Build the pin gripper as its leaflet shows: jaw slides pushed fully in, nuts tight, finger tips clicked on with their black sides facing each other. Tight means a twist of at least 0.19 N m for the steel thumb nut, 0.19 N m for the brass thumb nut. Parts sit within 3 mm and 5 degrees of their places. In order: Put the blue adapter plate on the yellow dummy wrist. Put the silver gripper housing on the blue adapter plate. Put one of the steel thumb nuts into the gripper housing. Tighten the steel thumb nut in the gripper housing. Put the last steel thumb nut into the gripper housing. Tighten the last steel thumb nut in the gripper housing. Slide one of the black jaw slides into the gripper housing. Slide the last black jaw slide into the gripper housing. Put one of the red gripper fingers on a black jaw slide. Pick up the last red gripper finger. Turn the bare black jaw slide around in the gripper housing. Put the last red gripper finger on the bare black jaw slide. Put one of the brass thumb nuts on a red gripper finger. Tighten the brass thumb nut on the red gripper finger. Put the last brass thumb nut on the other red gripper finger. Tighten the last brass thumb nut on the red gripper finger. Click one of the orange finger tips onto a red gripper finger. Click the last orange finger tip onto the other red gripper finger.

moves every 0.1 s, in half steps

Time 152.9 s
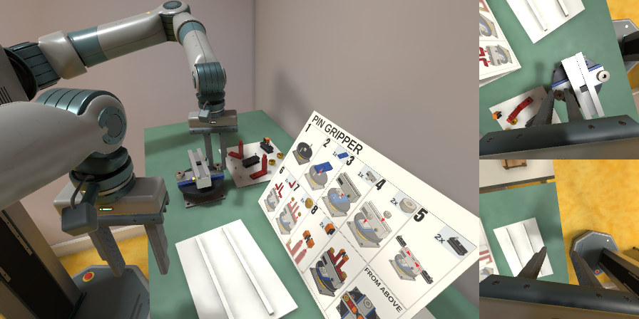C533 R458595316500600500400500496064e428520236 L481611410500600500400500505026e447517484

L499498503500656500500
L499498503500656500500
L499498503500654500500e504514499
L499498503500654500500
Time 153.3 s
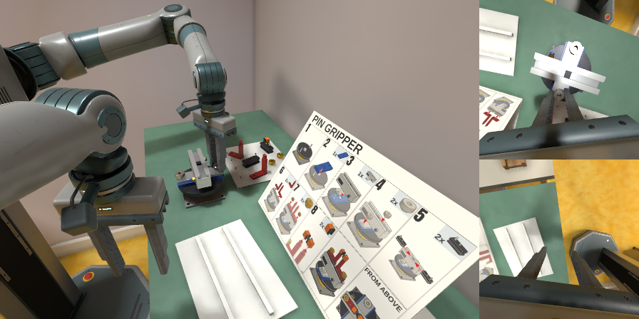C533 R458595316500600500400500496064e428520236 L481611410500600500435500576026e447519485

L496498501500656500500
L496498501500656500500e503510497
L496498501500658500500
L496498501500658500500
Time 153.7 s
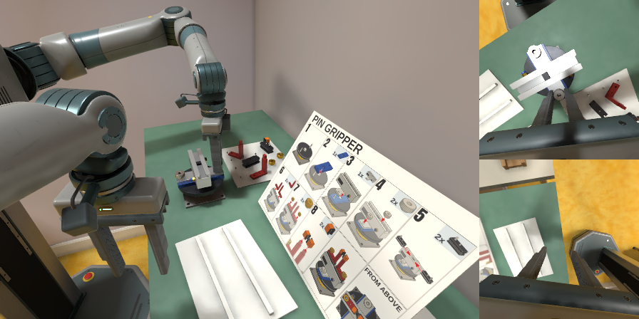C533 R458595316500600500400500496064e428520236 L481611410500600500512500599027e447521485

L496500501500648500500e502510499
L498500501500612500500
hold
L498498501500530500500
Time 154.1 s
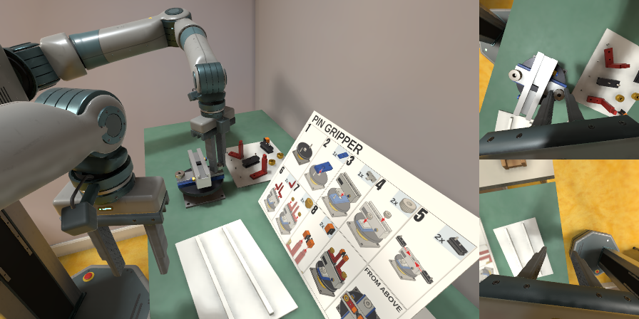C533 R458595316500600500400500496064e428520236 L481611410500600500562500578026e447522485

hold
hold
hold
L498498501500504500512
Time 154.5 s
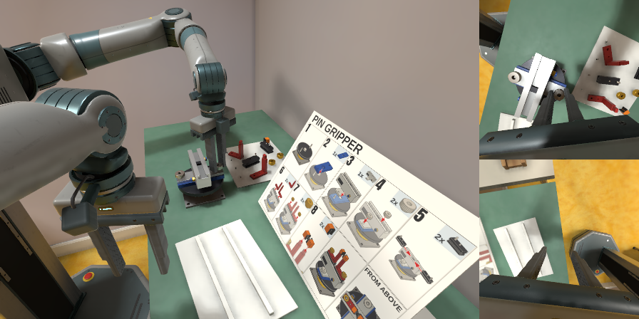C533 R458595316500600500400500496064e428520236 L481611410500600500564500576026e447522485

hold
hold
hold
L498496501
L498482501
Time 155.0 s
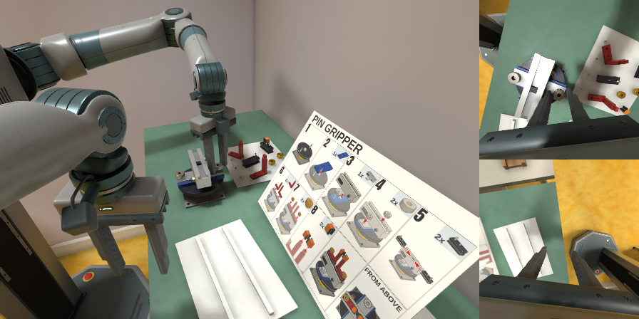C533 R458595316500600500400500496064e428520236 L481611410499600500566500575038e447522485

L501466504499496498500
L512450517499484498500
L528446535500468500500
L546452558500440500500
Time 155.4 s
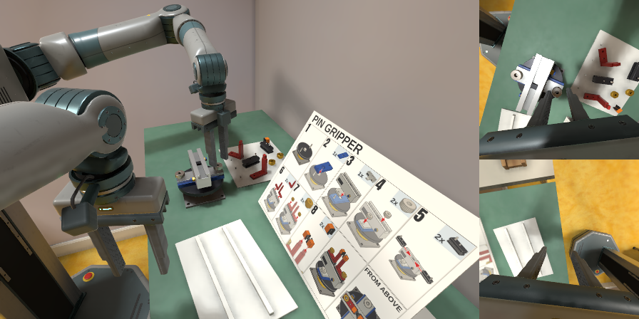C533 R458595316500600500400500496064e428520236 L483605412500600500561500580038e446519487

L563466578500414500500e480484528
L575482589500394500500e481492527
L580498596500384500500e488504521
L577516595500382500500e491512518
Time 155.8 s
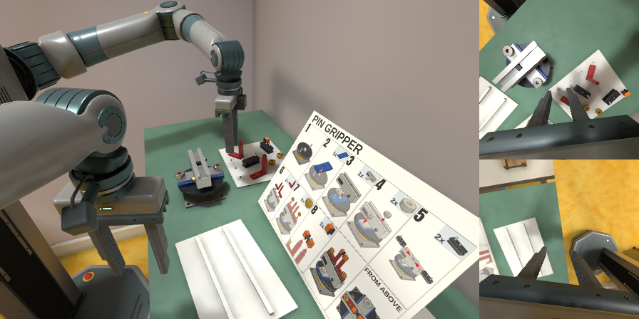C533 R458595316500600500400500496064e428520236 L493601424499600500515500599038e443517491

L573532590502386499500
L561546577502398499500
L549554560501414497500
L535554541501436497500
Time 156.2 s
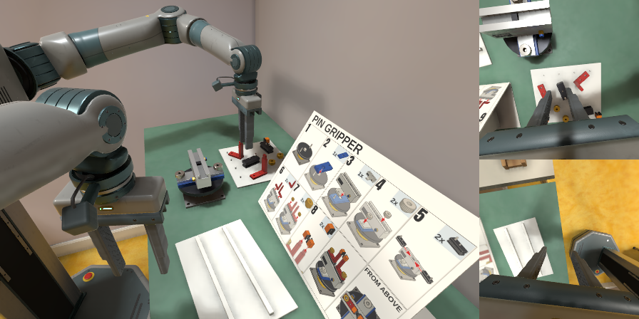C533 R458595316500600500400500496064e428520236 L504607437499600500459500591038e442521493

L521552527501458497500
L511540515501476497500
L504530505
hold
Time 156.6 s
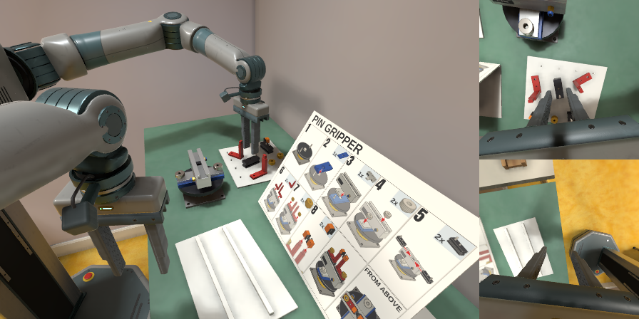C533 R458595316500600500400500496064e428520236 L506614440500600500443500582038e443525493

hold
L498500501500500500500
hold
hold
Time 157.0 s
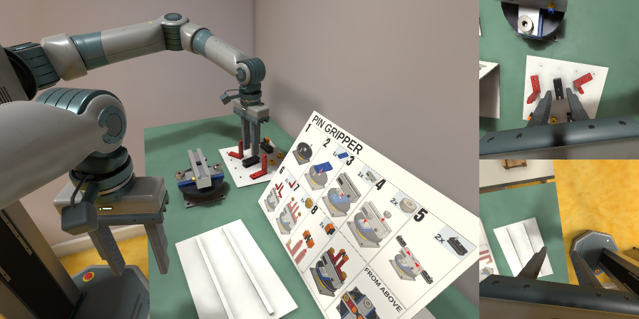C533 R458595316500600500400500496064e428520236 L506615440500600500442500582038e443526493

hold
L499512498500498500500e509506489
L499526496e509510489
L499540496e509516489
L497544499
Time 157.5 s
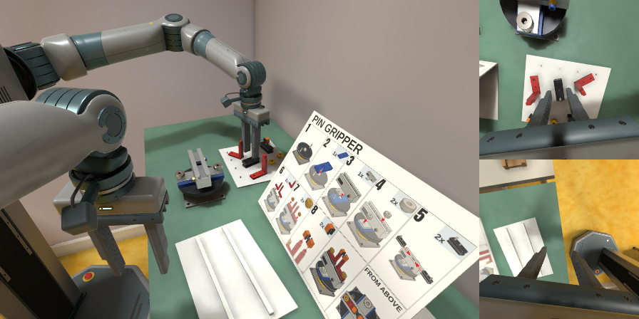C533 R458595316500600500400500496064e428519236 L507618440500600500441500581038e444526492

L498538501
L498528501
L498516501
hold
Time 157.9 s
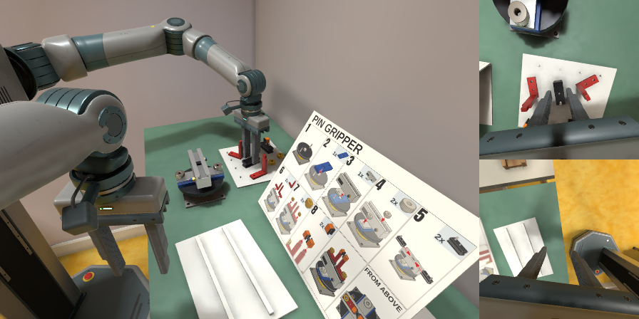C533 R458595316500600500400500496064e428520236 L507624440500600500441500581038e444529492

hold
hold
hold
L498498501500500500462
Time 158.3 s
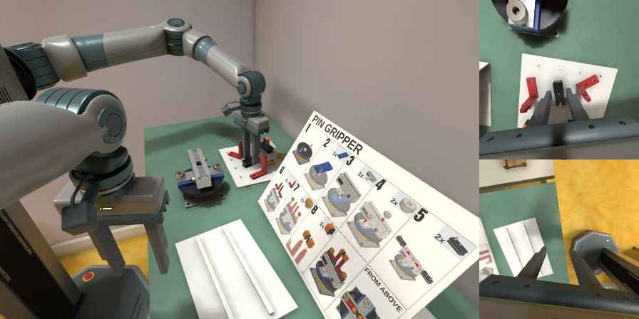C533 R458595316500600500400500496064e428519236 L507624440500600500441500581038e444529492

hold
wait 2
L497496499
L497480499
L496458495500496500500
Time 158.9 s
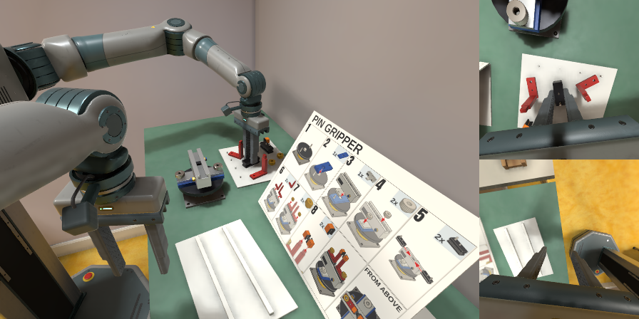C533 R458595316500600500400500496064e428520236 L507624440500600500441500581024e444529492

L491430484500488500500
L481410468500478500500
L469398445500460500500e503442482
L458400423500444500500e506436473
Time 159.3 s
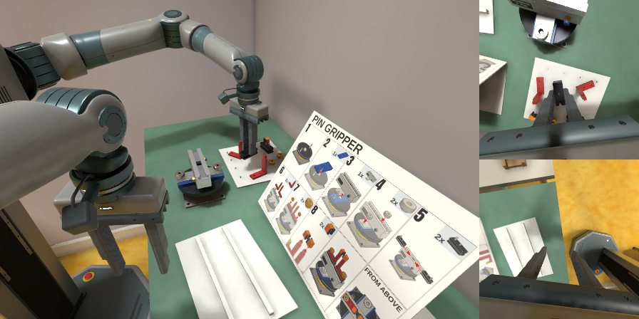C533 R458595316500600500400500496064e428519236 L504611435500600500431500572024e443523492

L450408405500432500500e512436460
L444418394500426500500e515438451
L440430387500424500500e519444443
L439438383500422500500e521448436
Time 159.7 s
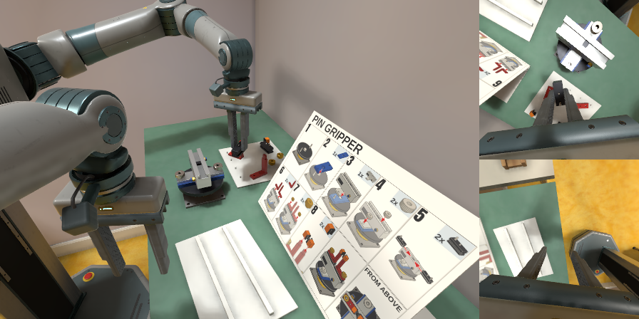C533 R458595316500600500400500496064e428520236 L496599418500600500409500540024e445513486

L436448380500422500500e523452429
L435454378498422501500e524450419
L434462376498422501500e524452412
L434470376498424501500e523456408
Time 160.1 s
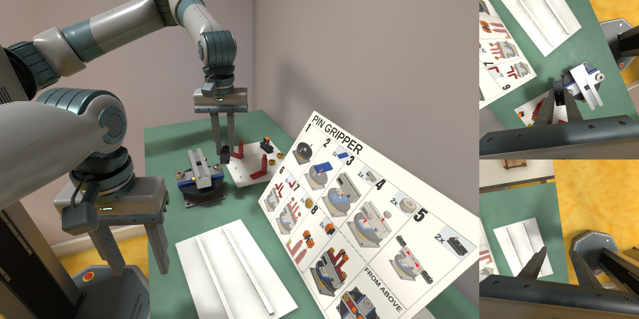C533 R458595316500600500400500496064e428520236 L487592399501600500400501500024e448505475

L437480384501434502500e523466408
L442492393500446500500e520474413
L450504411498462501500e519486422
L461518431498474501500
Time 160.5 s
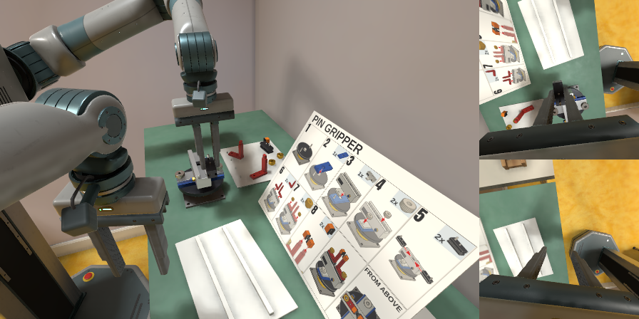C533 R458595315500600500400500496064e428519236 L479591383500600500404500472024e452499461

L473532456
L484542478
L493542492
L497534499
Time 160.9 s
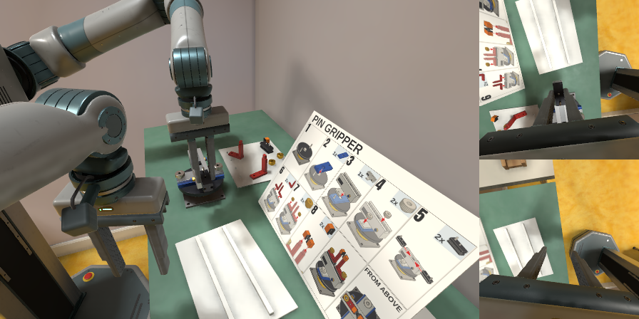C533 R458595315500600500400500496064e428519236 L477598378500600500405500468024e454501456

L498520501
hold
L496500501
hold
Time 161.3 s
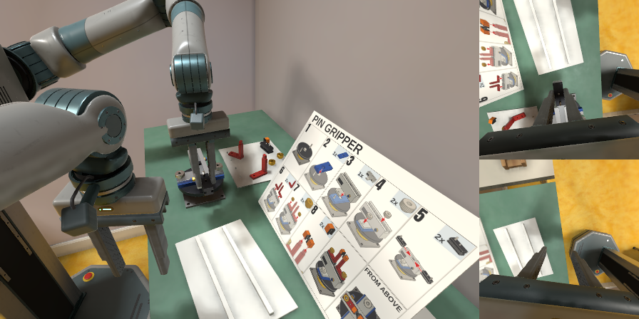C533 R458595315500600500400500496064e428519236 L477600378500600500405500468024e455503456

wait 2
L496498508
L495498512
L495498516
L494498519
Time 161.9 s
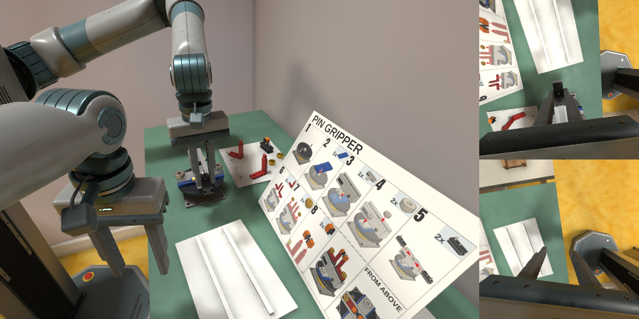C533 R458595315500600500400500496064e428519236 L476600379500600500405500468024e454503457

L492496520
L494496519
L494496515
hold
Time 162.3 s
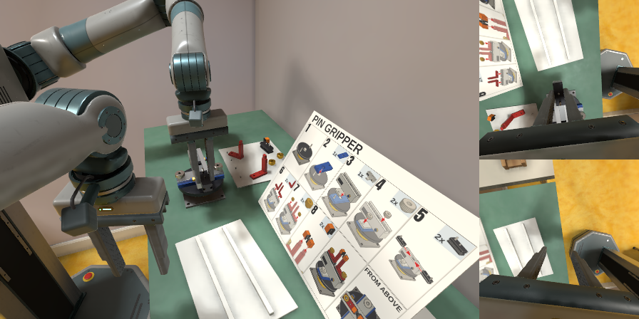C533 R458595315500600500400500496064e428519236 L475600382500600500405500468024e454503459

hold
hold
hold
L492498515e496496508
L487498532
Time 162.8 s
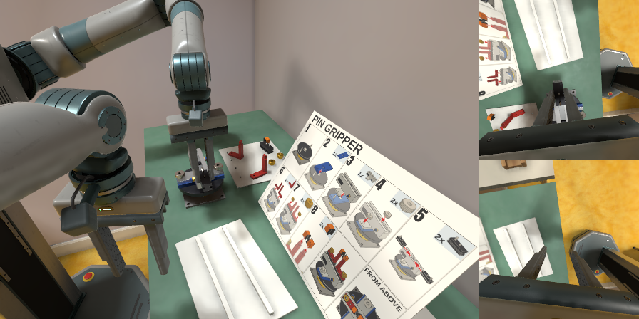C533 R458595315500600500400500496064e428519236 L475600383500600500405500468024e453503460

L482498548
L479496559
L478498562
L479498559
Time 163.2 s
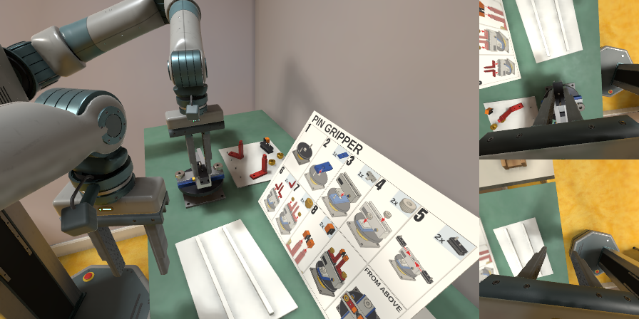C533 R458595316500600500400500496064e428520236 L473600390500600499405500468024e451502467

L482498548
L486498536
hold
hold
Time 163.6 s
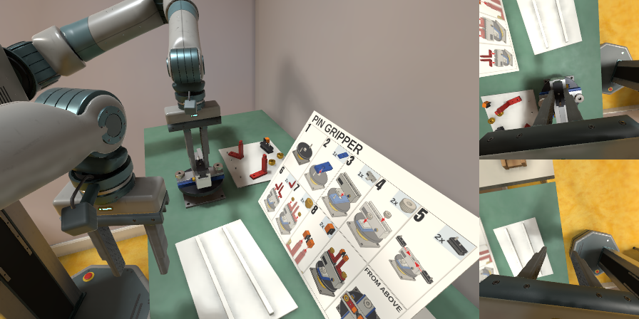C533 R458595316500600500400500496064e428520236 L470600397500600499405500468024e448502473

hold
hold
hold
L496498506500500500515
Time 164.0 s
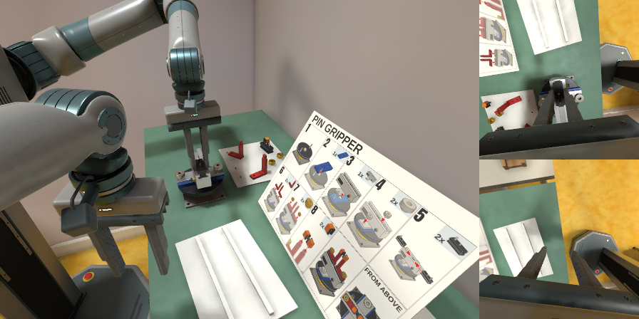C533 R458596315500600500400500496064e428520236 L470600397500600499405500468024e448503474

hold
L497498503
hold
L500496500
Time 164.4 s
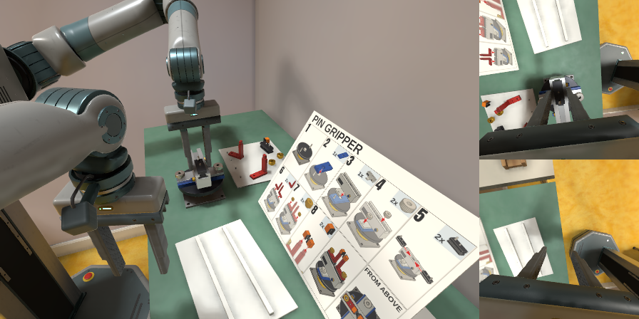C533 R458595316500600500400500496064e428520236 L470600397500600499405500468039e448502474

L498478501e496486495
L502458506500496500500
L516438524500482500500
L532428546500464500500
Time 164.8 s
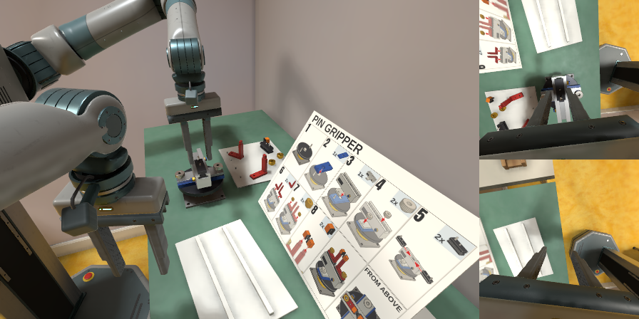C533 R458595315500600500400500496064e428520236 L472594399500600499407500463039e446499475

L552434569500432500500e467470540
L563448585500404500500e467474540
L570464593500382500500e470480537
L571476595502370499500e474486531
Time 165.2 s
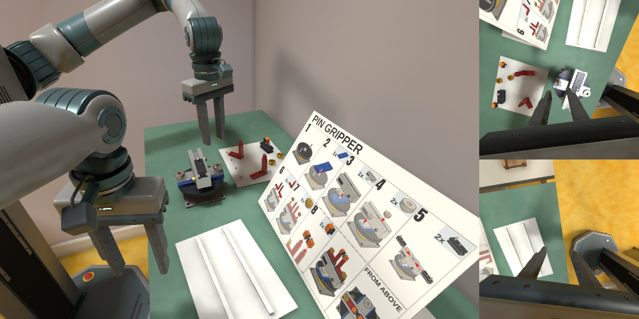C533 R458595316500600500400500496064e428519236 L481586411500600499436499423039e441495482

L571486595502366499500e479492526
L571494595502366499500
L571500595500366500500e493524530
L570506593500366500500
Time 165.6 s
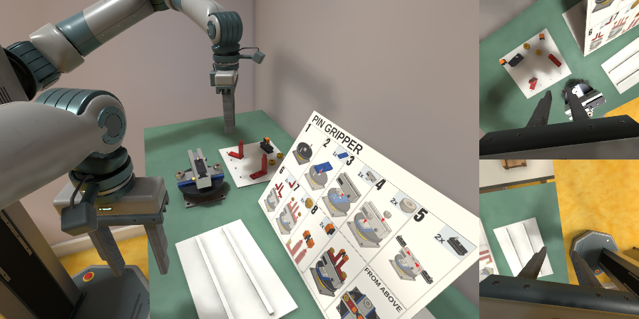C533 R458595316500600500400500496064e428520236 L492585426500600500502500400039e437494486

L570512593500366500500e503544528
L570518593502366499500e505542522
L570522591502366499500e507542516
L568528592502366499500e511548513
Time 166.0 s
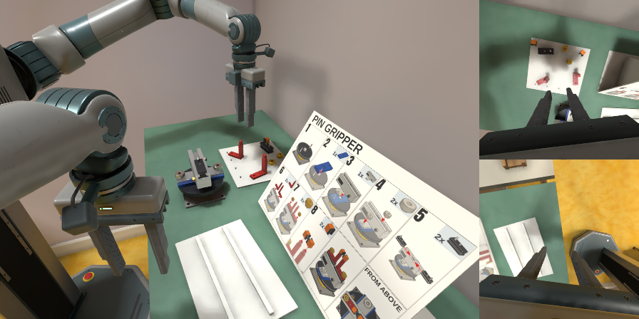C533 R458595316500600500400500496064e428520236 L504588440499600500568500426039e437501491

L567534590502366499500
L565540588501366497500
L563548585501364497500e521554500
L562556581501368497500e523558494
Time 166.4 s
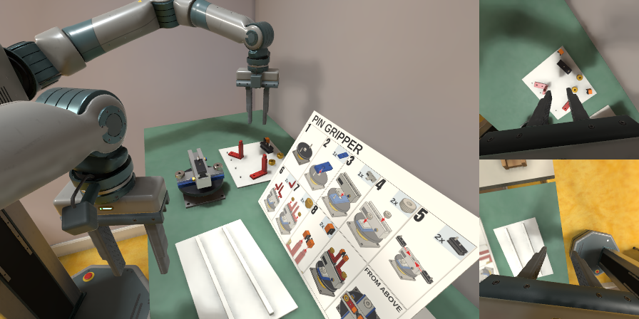C533 R458595316500600500400500496064e428520236 L514595453499600500599501490039e439507492

L556572574502380499500
L548582564502400499500
L534586548501428497500
L523580531501456497500
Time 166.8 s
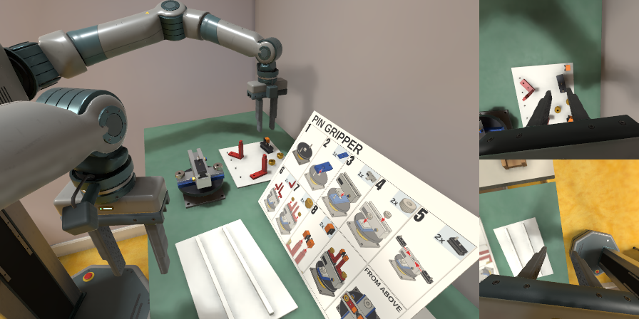C533 R458595316500600500400500496064e428520236 L521607463499600500591501541039e443517491

L509566516501478497500
L504548507
L499530503
hold
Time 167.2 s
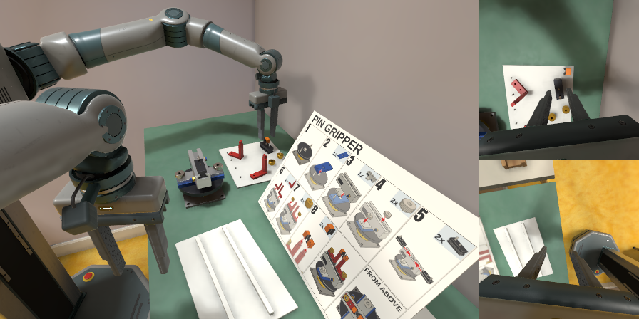C533 R458595316500600500400500496064e428520236 L522615465500600500589500547039e444522490

L497504499
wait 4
L497498499
hold
hold
L497512499
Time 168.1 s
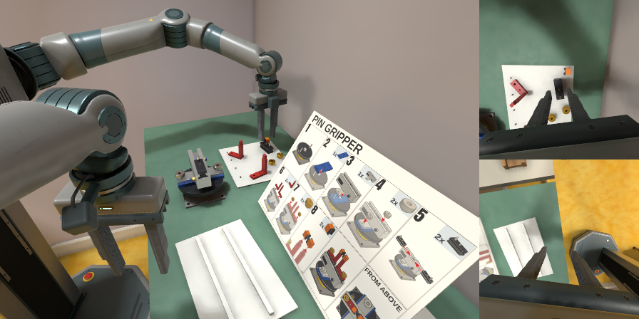C533 R458595316500600500400500496064e428520236 L522615465500600500589500546039e444522490

L497526499
L497538499e511522488
L497542499e509522489
L497536499
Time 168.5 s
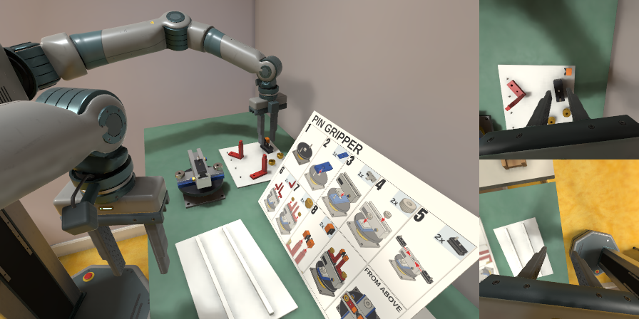C533 R458595316500600500400500496064e428519236 L522620464500600500589500546039e445525489

L496528501
L498516501
hold
hold
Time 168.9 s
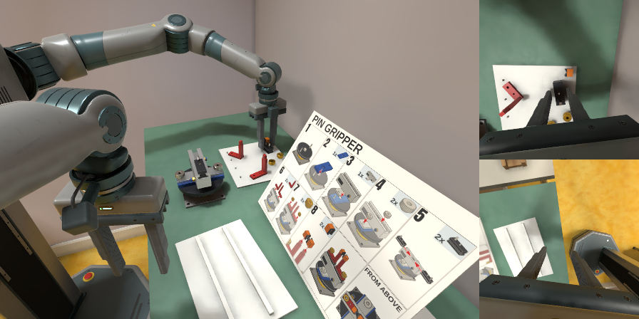C533 R458595316500600500400500496064e428520236 L522624464500600500589500546039e446527489

hold
hold
L497498499500500500462
hold
hold
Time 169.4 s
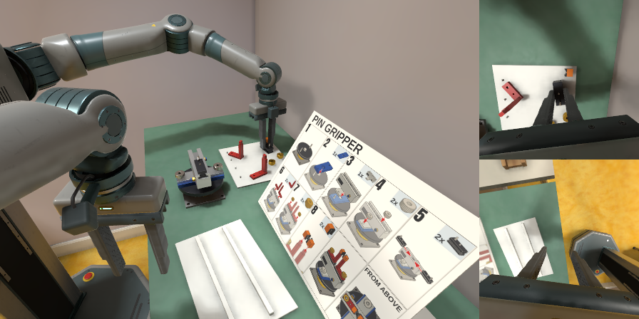C533 R458595316500600500400500496064e428520236 L522624464500600500589500546024e446527489

hold
L497488499
L496468499500502500500
L491440497500516500500
L480410492499540498500
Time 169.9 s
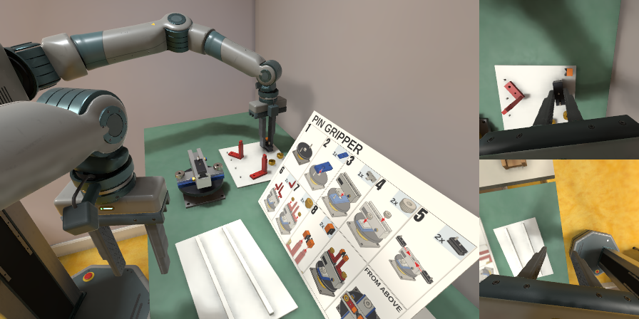C533 R458595316500600500400500496064e428520236 L522621464500600500589500545024e445525490

L468396485500568500500e475446521
L455398479500596500500e471448526
L443410472500614500500e469454529
L435424469501624502500e466464532
